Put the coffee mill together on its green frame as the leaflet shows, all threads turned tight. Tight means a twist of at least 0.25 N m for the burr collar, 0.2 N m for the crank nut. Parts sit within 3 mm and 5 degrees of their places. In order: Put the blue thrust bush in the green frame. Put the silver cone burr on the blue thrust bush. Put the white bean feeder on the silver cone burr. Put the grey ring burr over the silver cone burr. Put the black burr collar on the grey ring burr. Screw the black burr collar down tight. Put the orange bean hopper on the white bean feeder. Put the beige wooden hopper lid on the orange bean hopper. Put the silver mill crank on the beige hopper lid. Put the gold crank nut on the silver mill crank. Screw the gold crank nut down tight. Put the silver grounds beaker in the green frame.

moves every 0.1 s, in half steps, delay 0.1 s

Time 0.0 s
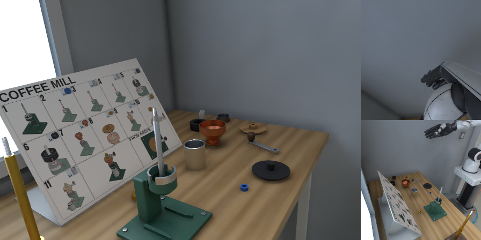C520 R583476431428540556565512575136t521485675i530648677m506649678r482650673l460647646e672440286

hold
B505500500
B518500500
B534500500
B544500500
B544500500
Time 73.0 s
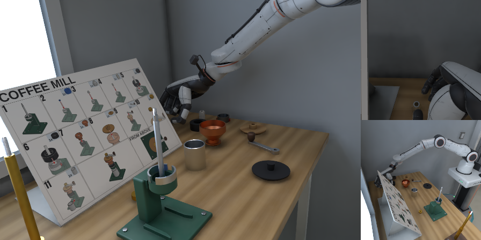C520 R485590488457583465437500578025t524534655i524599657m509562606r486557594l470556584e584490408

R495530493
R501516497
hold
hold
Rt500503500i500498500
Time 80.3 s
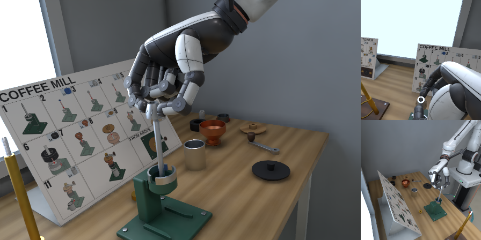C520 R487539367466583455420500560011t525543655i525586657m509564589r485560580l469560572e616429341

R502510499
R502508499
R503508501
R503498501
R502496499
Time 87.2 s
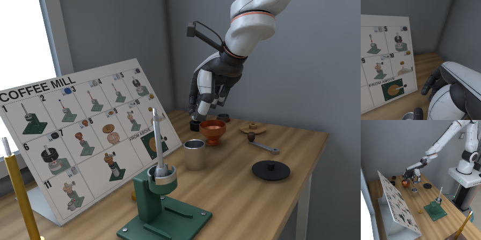C520 R507567435463592489491509599019t524538655i524595656m509562605r486557594l470555585e599437359

R519506587504536494500
R517508588506536493500
R517510588506538493500
R519512587505538496500
R519514587505536496500
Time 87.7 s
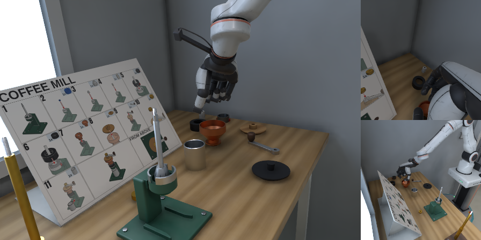C520 R511570458466594501522507597019t524538655i524595656m509562605r486557594l470555585e591443369

R516516586507536495500
R516518586507536497500
R515520584508536499500
R516522582506536500500
R517524583507538502500
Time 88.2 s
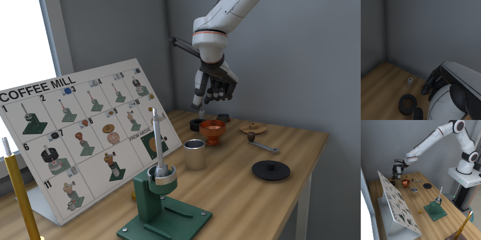C520 R517576484472595516556503583019t524538655i524595656m509562605r486557594l470555585e582456381

R516524580509536501500
R513524572509532501500
R511520556508526503500
R511514539506518504500
R506504521505510502500
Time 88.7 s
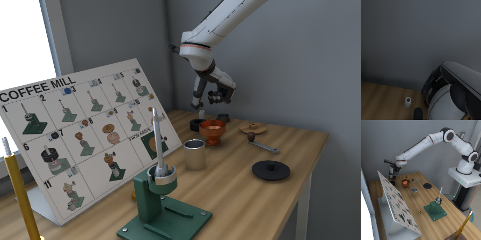C520 R521582504477593528578501563019t524538655i524595656m509562605r486557594l470555585e575473392

hold
hold
hold
hold
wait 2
R501498497
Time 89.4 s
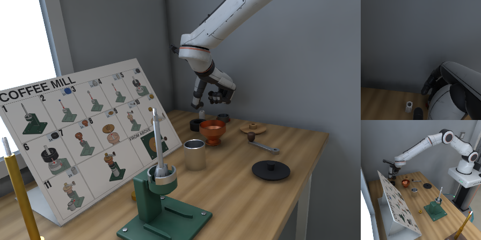C520 R521583506477593530579500561019t524538655i524595656m509562605r486557594l470555585e574476394

hold
R499498498
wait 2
R495510510
R487524522
R484536525
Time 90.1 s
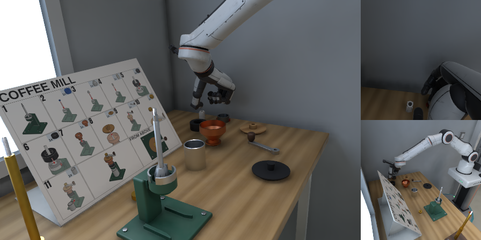C520 R520583506477593530579500561019t524538655i524595656m509562605r486557594l470555585e574478394

R485536521
R492532514
R498528505
R500516500
hold
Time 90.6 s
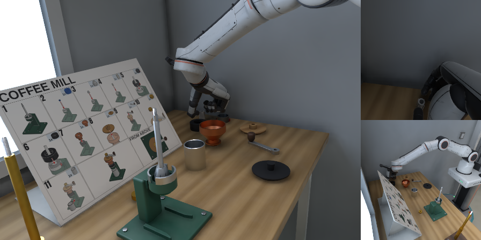C520 R517593511478593529579500561019t524538655i524595656m509562605r486557594l470555585e571490398

R502498499500500500500
R502498499t500503500i500497500
Rt500506500i500495500
hold
Ri501495500
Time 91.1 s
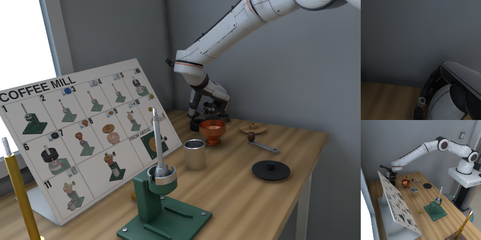C520 R517594511478593530579500561015t524541655i524593656m509562605r486557594l470555585e570490398

Ri501495500
Rt500501500i501495500
Rt500502500i500495500
Rt500503500i500495500
Rt500504500i500495500
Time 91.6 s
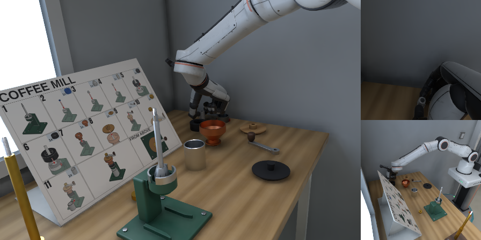C520 R517594511478593530579500561007t524545655i525586657m509562605r486557594l470555585e571490398

Rt500504500i501495500
Rt500500499i500499499
Rt501503497i501497497m500500498r500500497l500501498
Rt501506496i501494496m500499495r500500496l501500496
Rt501507497r500500496l501501496
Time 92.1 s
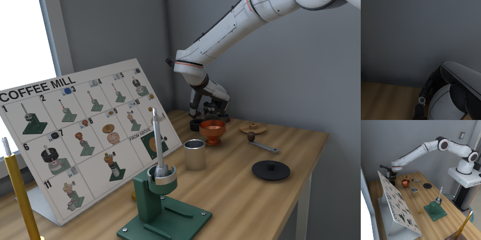C520 R517594511478593530579500561004t525547655i526582656m509562605r486557593l470556584e571490398

Ri501493498m500500495r500500496l501501496
Rt500507498m500500495r500500496l501501496
Rr500501496
Rt500506498i501495497m500500496r500501496l500501497
Rt501505499i501495498m500500496r500501496l500501497
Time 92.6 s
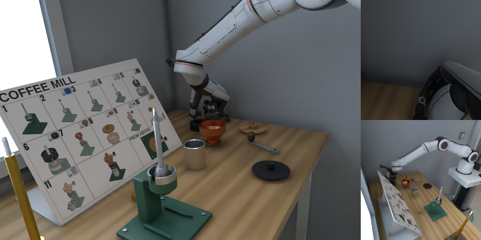C520 R517594511478593530579500561002t524548654i526581656m509561597r486557586l470557578e571490398

R501494497m500500496r499501496l500501497
R501480497m500501496r499501497l500501497
R500462496500498500500t500505498r499501497
R494444483497490499500
R487436466497480499500m500502498r500502499l500501499
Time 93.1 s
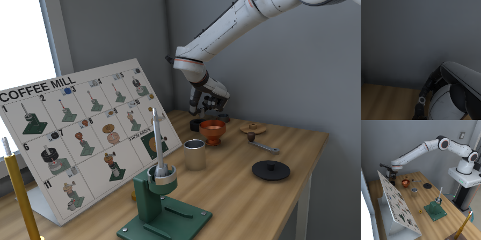C520 R517590511477593530579500561002t525548655i526581657m509562590r486558581l469559573e571487397

R481438450496472500500t501506497i501494497r500502499
R480450437493466498500t501507497i501493497r500502499
R480454431493464498500
R481454428494464500500
R483454427494464500500
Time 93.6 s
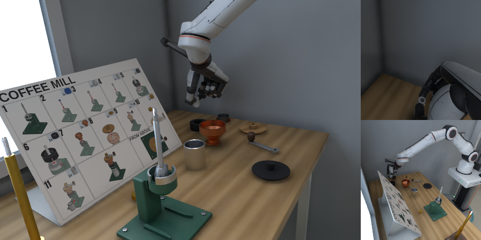C520 R511575497472594519560502580003t525548654i526581657m509564589r486560579l469560572e577466388

R485456427494464500500i501493496
R486456424494464502500
R486458424496462501500
R485458422496462501500
R486460420496462501500
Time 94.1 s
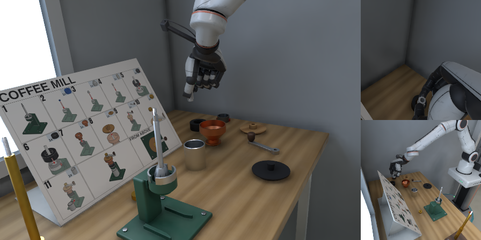C520 R505563476467594506529504596003t525548654i526581656m509564589r486561579l469560572e586450376

R487460415497464503500
R487462411497462503500
R488464408498462501500
R487466404499464503500
R487466400499464503500
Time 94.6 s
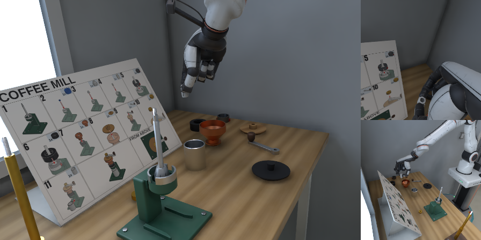C520 R501553451466594494494505600003t525548654i526581656m509564589r486561579l469560572e597439363

R489468399499466503500
R489470399499468503500
R488472397498466501500
R489472399498468501500
R488470397499468503500
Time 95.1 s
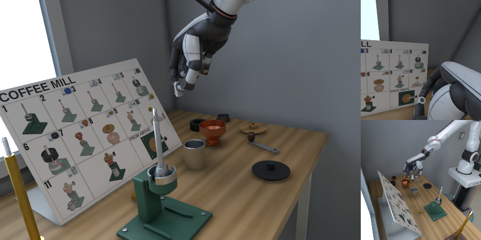C520 R498544426468594486467503594003t525548654i526581656m509564589r486561579l469560572e607432351

R488472397499468503500
R488472397498468501500
R489474395498466501500
R490474397496466501500
R492476400496466501500
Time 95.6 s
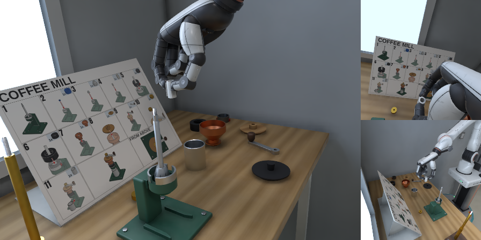C520 R494536396473594478438500578003t525548654i526581656m509564589r486561579l469560572e617429342

R493476409497468503500
R496482429495476504500
R498486456496484501500
R498492479
R499496492
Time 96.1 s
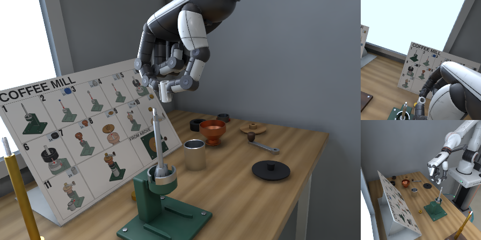C520 R493532374478593472421499561003t525548654i526581656m509564589r486561579l469560572e623429338

Rt501506498i501495498
Rt500503499i500497499
R501498502498500501500m500500502r500500501l501499501
hold
R498498494m500499503r500500502l501499502
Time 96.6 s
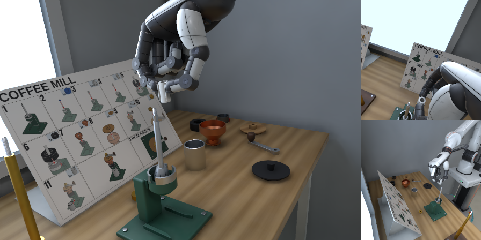C520 R492531373478593471420500561003t525548655i526581657m509564589r486561579l469560572e623429338

R487498483
R481500477499498503500
R481502477
R487506483
R495510491
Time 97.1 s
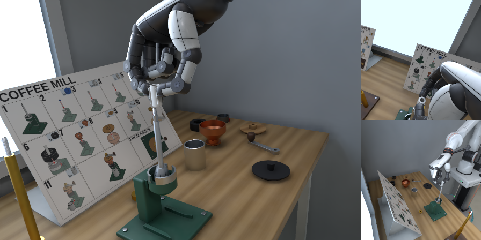C520 R488532369477593470420500560003t525548655i526581657m509563592r486560582l469559574e621429339

R501508497
hold
hold
hold
R502500499
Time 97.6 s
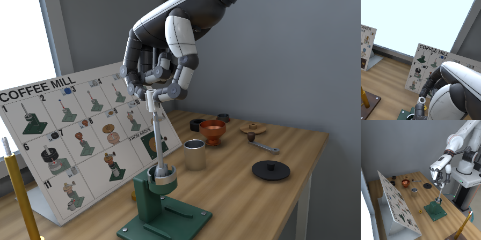C520 R487533368477592470420500560003t525548655i526581657m509563592r486560582l469559574e619429339

R502502499
R502506499
R503508501
R501508502
R500506500
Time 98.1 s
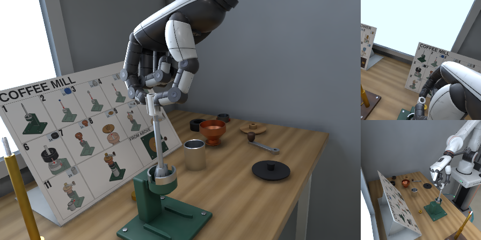C520 R487535368477592470420500560003t525548655i526581657m509563592r486560582l469559574e619429339

R502506499
R502508499
R503508501
R503508501
R502508499
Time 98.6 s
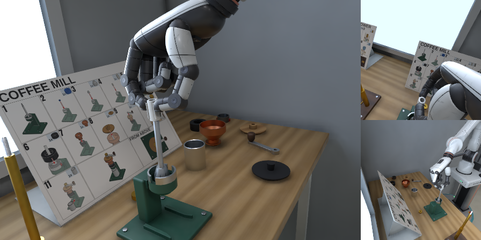C520 R487537368477592470420500560003t525548655i526581657m509563592r486560582l469559574e617429340

R500510500
R501510502
R503508501
R502508499502502499500
R500506500t500505498i501496497m500501499r499500499l500500499
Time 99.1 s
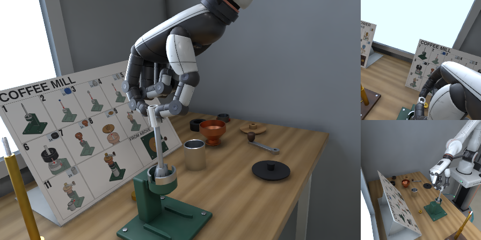C520 R487540367477593470420500560004t525547655i526581657m509563592r486560582l469559574e616429340

R501502502500500500500t500503499i500497498
R503498501t500504499l501500500
Ri500496498l501500500
Ri501496498m500500499r500501499
R501498502l500501499
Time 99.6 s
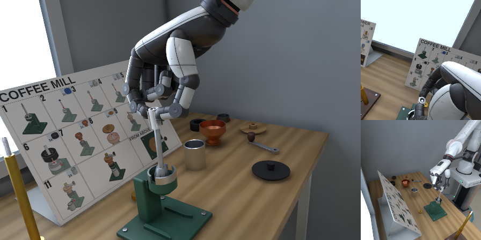C520 R487541367477593470420500560004t525547655i526581656m509564591r485560581l469559574e616429340

Rm500500499r500501498
hold
Rt500505498m500500499
R501508502t501506498i501495498
R501524502t501507497i501494497
R500538500
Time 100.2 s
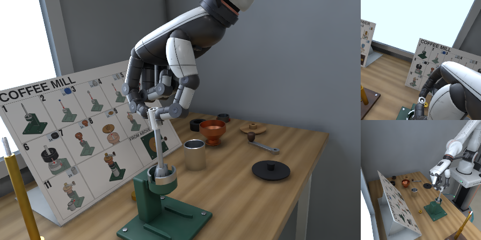C520 R487541367477593470420500560004t525547655i526581656m509564589r485561580l469560573e615429340

R500546500t500508497i501494497
R500548500498498501500
R500546500
R500540500
R500532500
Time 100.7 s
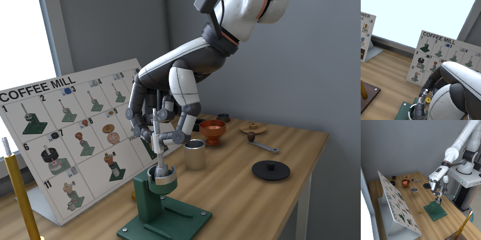C520 R488552367478593469420501560004t525547655i526580656m509564589r485561580l469560573e608431343

R500526500
R500518500t500504499i500497499
Rt500501500i500499500
Rt500499500i500501500
R500500500t500499500i500502500
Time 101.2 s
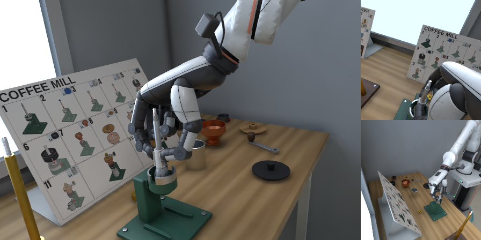C520 R488560367478593469420501560004t525546655i526580656m509564589r485561580l469560573e604432344

Rt500498499i500502499
Rt501498500i500503500
Rt500495500i499507500m500499505r500499502l500499502
Rt500497500i499507501m500498510r500499505l501497507
Rt500499500m500497511r501495507l501498505
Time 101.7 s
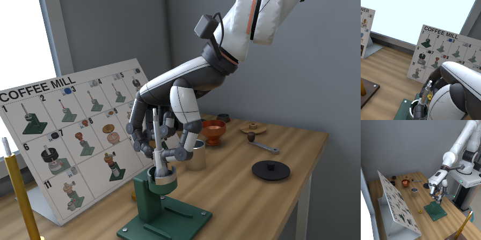C520 R487560367478593469420501560010t525542655i526585656m509563590r486561580l468559573e604432344

Rt500503500m500500509r500498508l501498507
Rm499501506r500500505l501499506
Rm500500503r500501505l501498504
Rm500500502r500500503l501500502
Rr500500503l501500501
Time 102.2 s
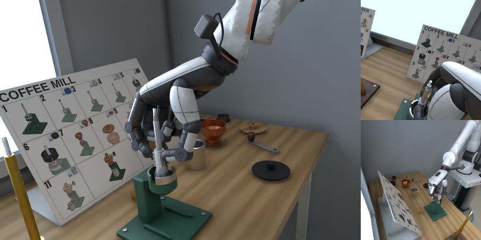C520 R487560367478593469420501560011t525543655i525590657m509562604r486558591l470556583e604432344

Rr500499502
Rl500500501
hold
R503498501
hold
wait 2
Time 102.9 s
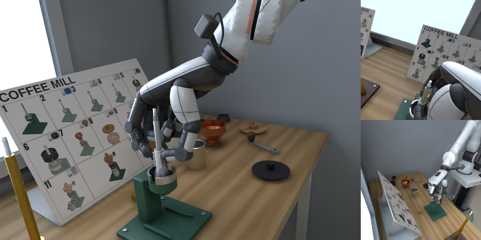C520 R488560367478593469420501560011t525543655i525590657m509562605r486557594l470556585e604432344

R511488513
R522478528500502500500
R535474547500508500500
R541478561498514501500t499497500i499503500
R538488565499524503500t499491500i499508500
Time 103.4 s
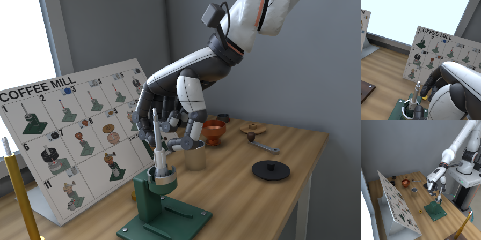C520 R490557372477593470421500561011t525544655i525590657m509562605r486557594l470556585e609431344

R529498559499534503500t498487504i498513504
R524504557498538501500t496488507i498511506
R523506560499536503500t496494505i498507506
R525508559499536503500t497497503
R527506558501538502500
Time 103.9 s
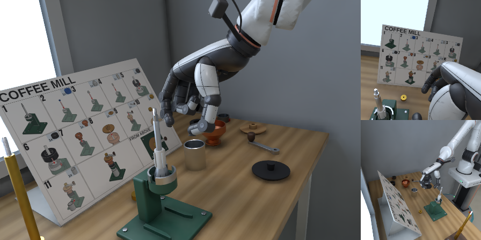C520 R499555390466591476443500582033t520529661i522604663m509562605r486557594l470556585e613430344

R525506559501538502500
R525506559501538502500t501500500
R525504559501538502500t502500500
R525504559501538502500
R524504562501538502500
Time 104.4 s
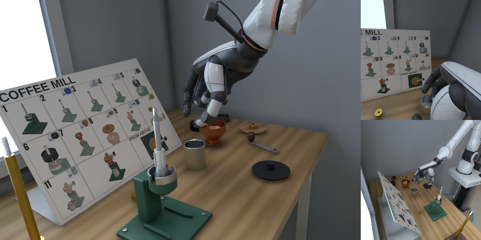C520 R505556407458590489475500597034t520528662i522605664m509562605r486557594l470556585e612430345

R524504562503538501500
R523504560503538503500
R523504560503538503500
R522502562503538501500
R523502560503540501500
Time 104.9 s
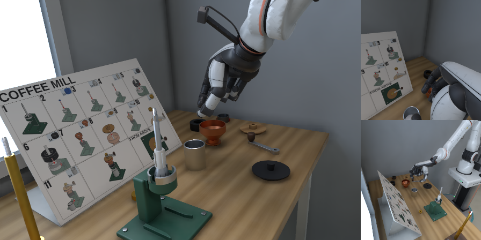C520 R512557425454588505510500599034t521528662i522605664m509562605r486557594l470556585e608432348

R523504560503540503500
R521506560503538503500
R522506562503538501500
R521508560504538500500
R520510559504538500500
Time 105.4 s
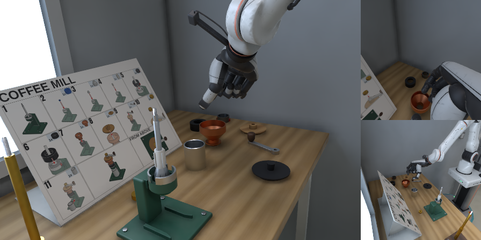C520 R518558443456587523545499589034t521528662i522605664m509562605r486557594l470556585e600435354

R520514559504538500500
R521516560505538502500
R521520560505538502500
R519522559504538500500
R518524557504538500500
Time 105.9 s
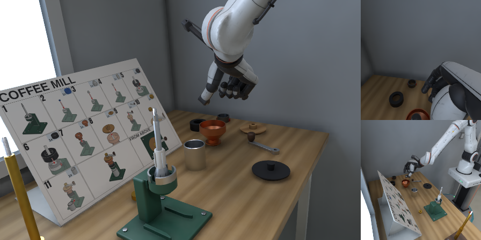C520 R524562460466585540573497568034t521528662i522605664m509562605r486557594l470556585e589442363

R518526557505538502500
R518528557505536502500
R517532556505536502500
R517536556507536502500
R517540556508536503500
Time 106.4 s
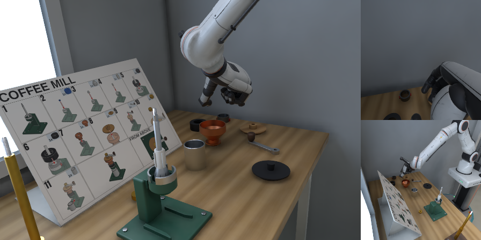C520 R530570477481583553593497538034t521528662i522605664m509562605r486557594l470556585e577456375

R516540554508536503500
R516538552506534504500
R514538546507530506500
R512528536506522504500
R509518524505516502500
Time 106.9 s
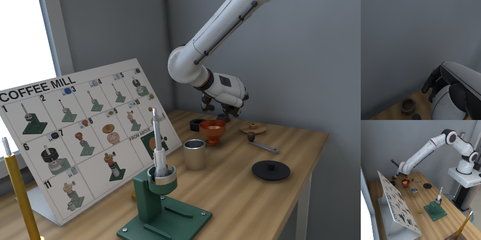C520 R535581492498579561600499505034t521528662i522605664m509562605r486557594l470556585e568477388

R504506511
hold
hold
R501498497501500502500
hold
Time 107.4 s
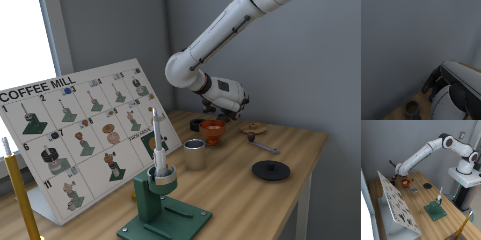C520 R536584495502578562600500498034t521528662i522605664m509562605r486557594l470556585e567483391

R501500502
R502504510
R502512521
R503520531
R503528535
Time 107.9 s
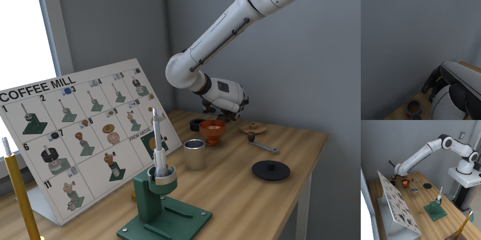C520 R536586497502578562600500497034t521528662i522605664m509562605r486557594l470556585e567485392

R501530530
R500526517
R501522508
R501520502
R502512499
